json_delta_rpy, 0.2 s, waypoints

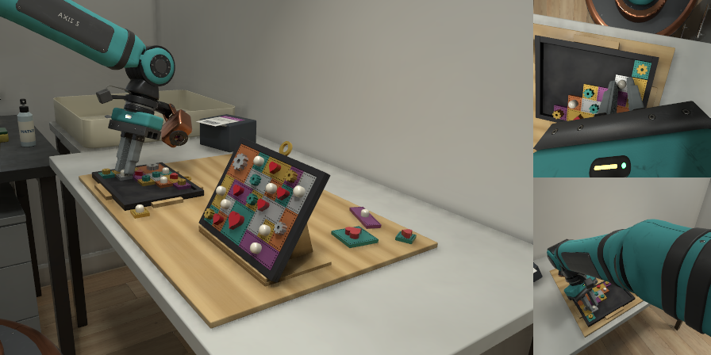R 462 -64 37, -37 -7 -93, -20 98 0, 17. Camera -31 -959 354, 68 66 -32, 70 -71 3

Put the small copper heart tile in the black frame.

{"arm": {"position": {"x": 4.0, "y": -3.3, "z": 24.6}, "rotation": {"roll": 0.4, "pitch": -0.6, "yaw": 0.2}}}
